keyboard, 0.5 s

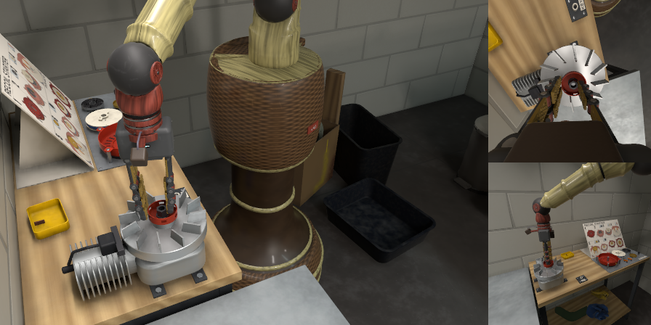R -169 568 657, 1 100 0, 99 -1 11, 36. Base. Camera 718, 0 58 81, 100 0 0

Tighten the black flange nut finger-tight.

> w2 e13 z10
